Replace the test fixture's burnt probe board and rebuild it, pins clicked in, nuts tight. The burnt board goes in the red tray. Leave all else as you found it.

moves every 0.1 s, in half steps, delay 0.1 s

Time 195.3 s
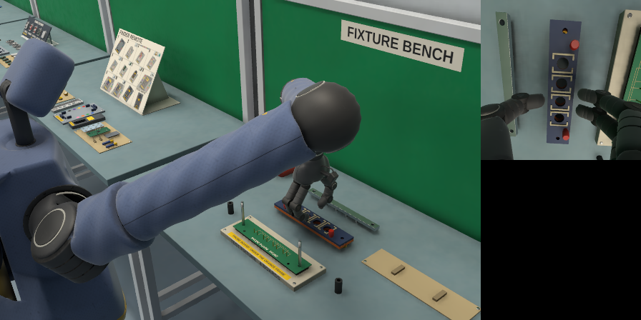C529 R540721561500600500420500440052t500462662i515537663m485537663e531599458

R497542500
R497540500500502500500
R497530500
R497514500t500501499i500500501e504508502
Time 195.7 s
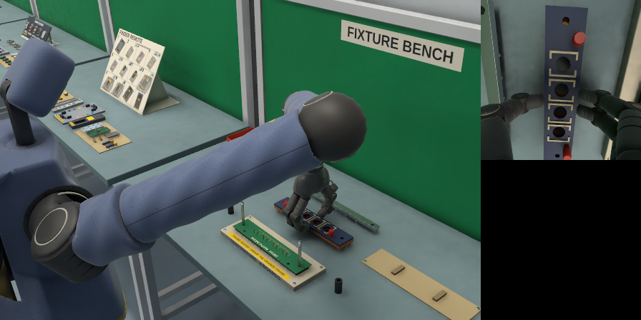C529 R540729561500600500420500441053t500461662i515537663m485537663e533604460

hold
hold
Rt500500501
Rt500500501
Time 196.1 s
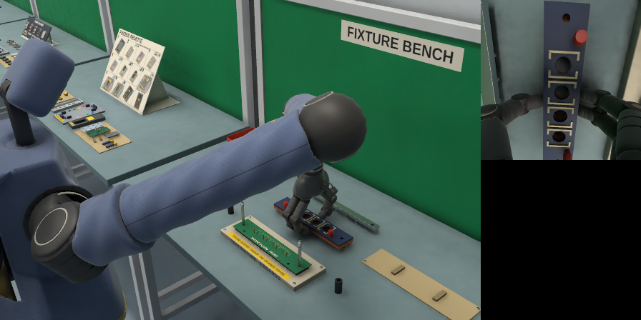C529 R539730561500600500420500441053t500462662i515537664m485537663e533603460

Rm500500501
Ri500499499m500499499
Ri500495496m500495497
hold
Rt500501499i500501500m500500501
Rt500510497i500497501m500497500
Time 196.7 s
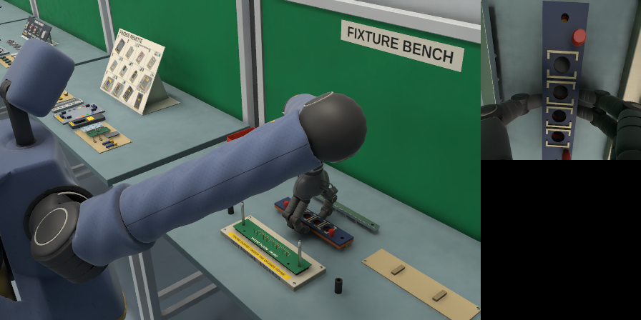C529 R539730561500600500420500441051t500461663i515534661m485534661e533603460

Rt500516494i500492499m500491498
Rt500518493i500486496m500486495
R498496501t500516494
R498494501t500516493i500486495m500485494
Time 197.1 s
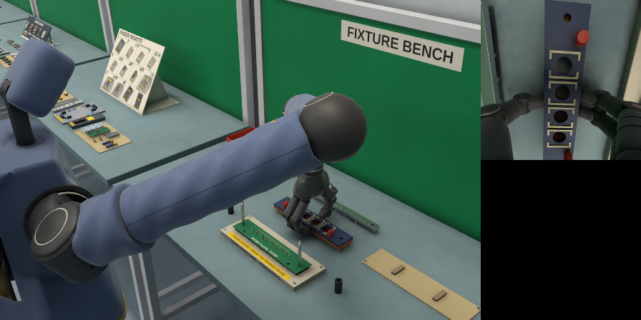C529 R539730561500600500420500441048t500465661i515535663m485536663e533603460

R498492501
R497488502
R496486501m500486495
R497486500
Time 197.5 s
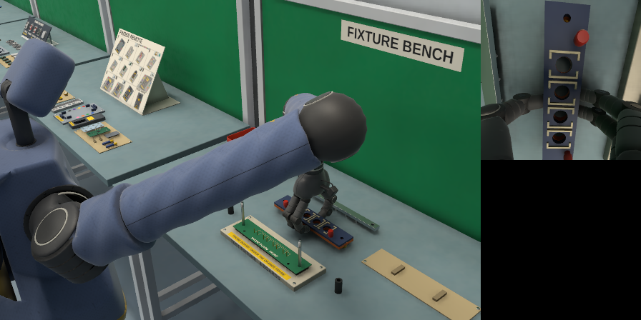C529 R540729561500600500420500441048t500465661i515535662m485535662e533603460

R497480500
R498472501
R496462498
R494454495
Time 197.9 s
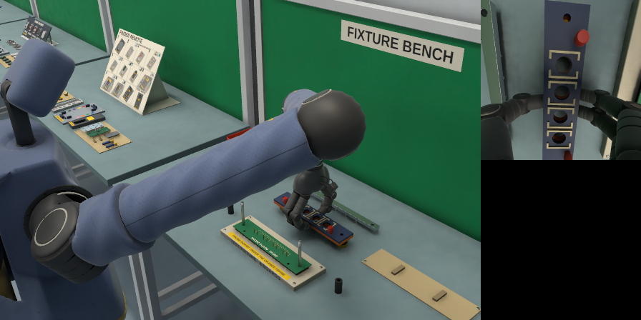C529 R539726561500600500420500441048t500464660i515535662m485535662e532601459

R489448488
R485446484e485474476
R482446479e482474473
R478452474e484480469
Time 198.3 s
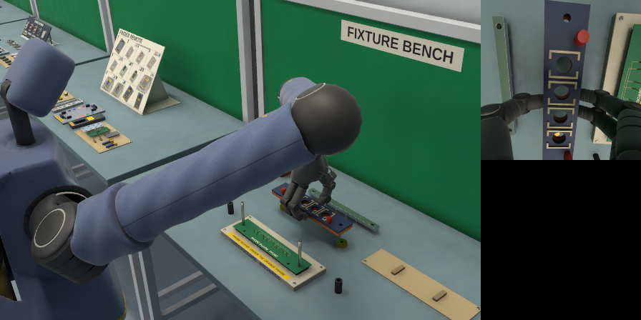C529 R537715558500600500420500441048t500464660i515535662m485535662e528595453

R475458471e486486465
R473464468e487488462
R468472464e489492458
R467478460e489496456
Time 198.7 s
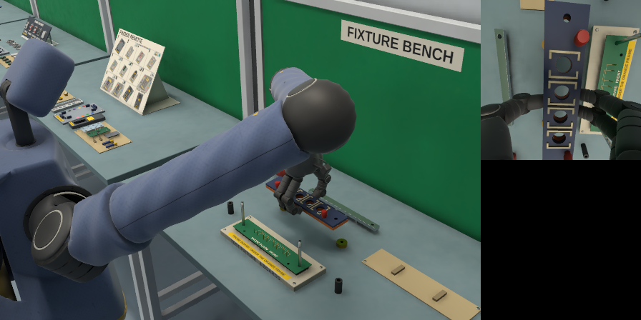C529 R532707551500600500420500441048t500464660i515535662m485535662e525591444

R463484455e489500453
R460490450e490504450
R465492457e491504454
R473496468t500515495
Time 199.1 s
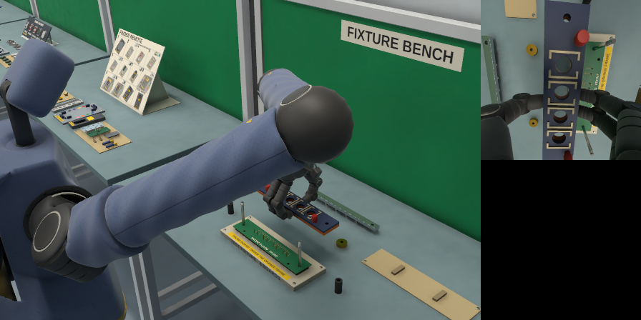C529 R526705542500600500420501441048t500464660i515535662m485535662e522591436

R484496482
hold
hold
hold
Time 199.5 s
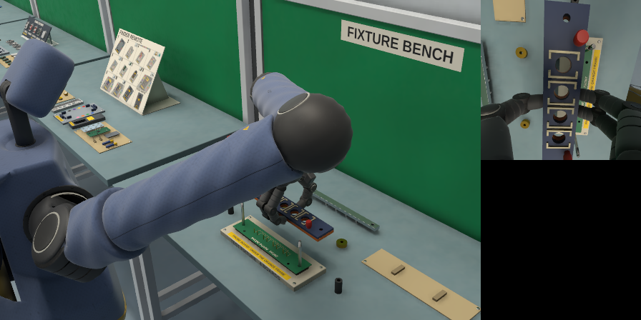C529 R522704538500600500420500441048t500464661i515535662m485535662e521591432

R496496501
R489496498498500501500
R480498497
R466498495497500502500
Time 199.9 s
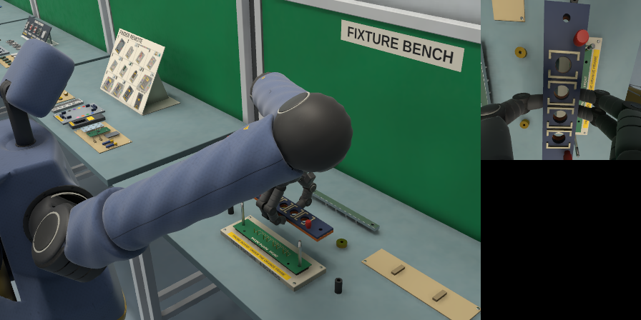C529 R521704537499600500420499441048t500464661i515535662m485535662e521591432

R455498494
R451498495496500501500
R454500495496500501500e498492507
R468504497e500498503
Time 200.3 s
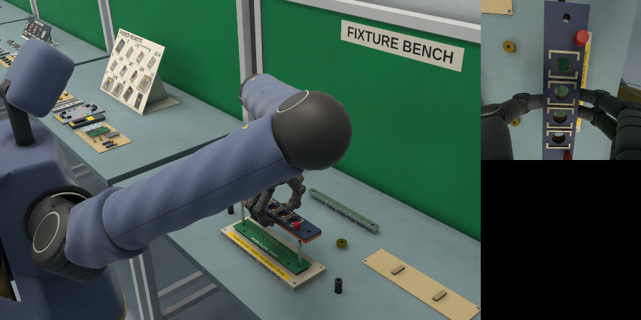C529 R513705536499600498420497441048t500464661i515534662m485535662e521591433

R480508497e503506498
Re505508496
hold
hold
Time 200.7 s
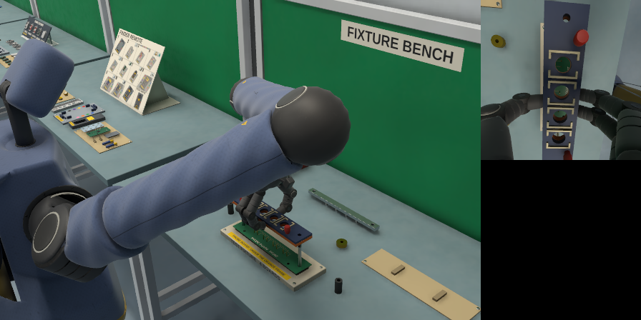C529 R509707535498600497420497441048t500464661i515534662m485535662e521590434

hold
R497498500
R498504501
R498506501
R498506501
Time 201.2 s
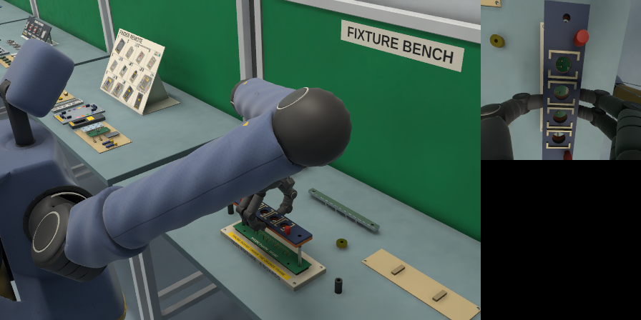C529 R509708536498600497420496441048t500464661i515534662m485535662e522590435

R496506501
R496508501
R497508500
R497506500
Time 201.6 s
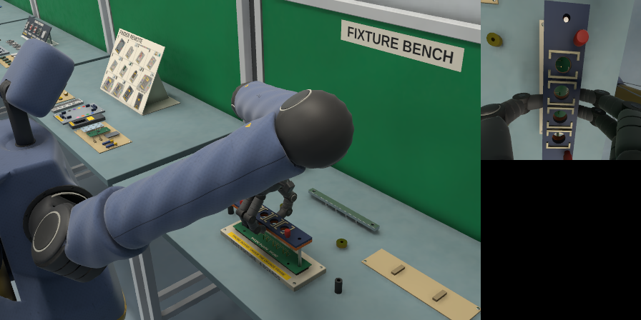C529 R509710536498600497420496441048t500464661i515534662m485535662e523592435

R497506500
R498506501
R498506501
R497506502
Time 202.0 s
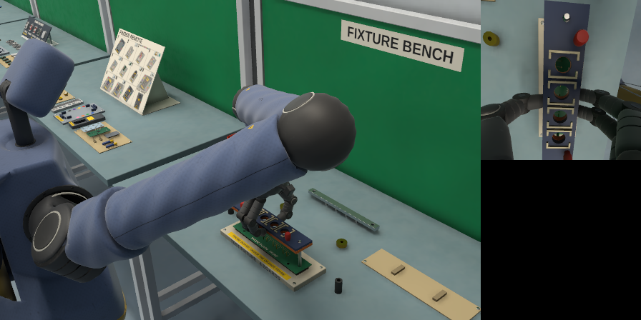C529 R509712536498600497420496441048t500464661i515534662m485535662e524593436

R496506501
R497506500
R498508501
R498508501
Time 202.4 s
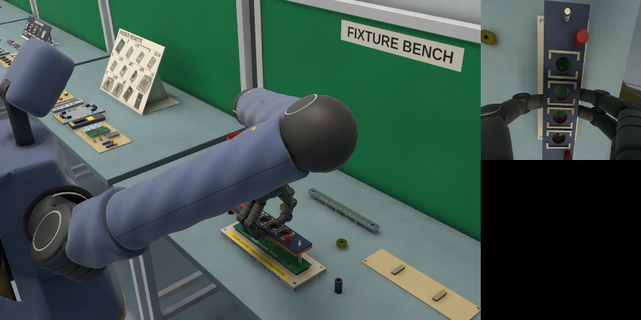C529 R509714535498600497420496441048t500464661i515534662m485535662e524594436

R498504501e502504499
Re500500497
R496496501
hold
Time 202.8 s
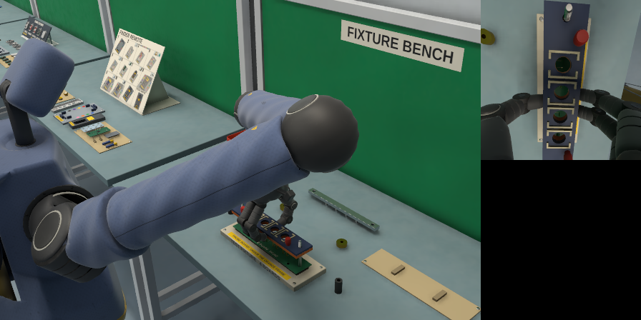C529 R509716535498600497420496441048t500464661i515534662m485535662e525594437

hold
hold
R498502501504500495500
R498510501508500491500
R497512500510500487500
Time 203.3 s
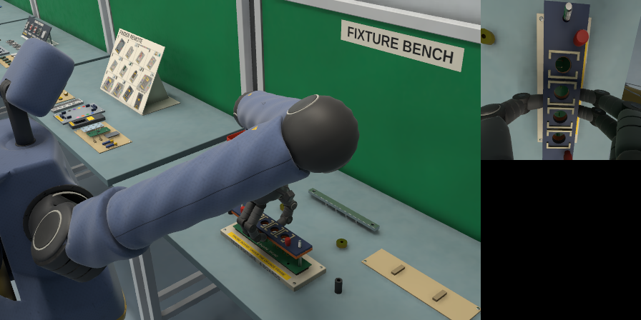C529 R509716536499600497420498441048t500464661i515534662m485535662e525595436

R497512500512500483500
R497512502509500486500
R497512502505500494500
R498510501
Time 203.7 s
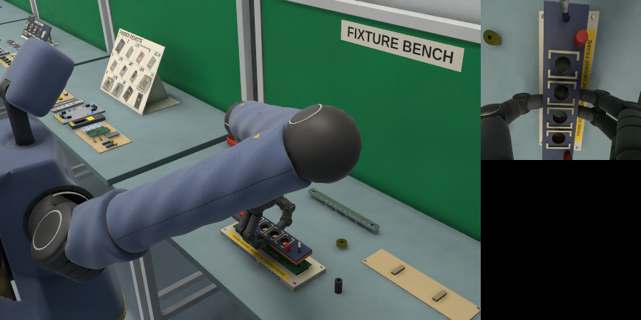C529 R509720536509599505420511441048t500464661i515535662m485535662e526597433

R498508501e502506496
R498506501
R498506501
R498508501
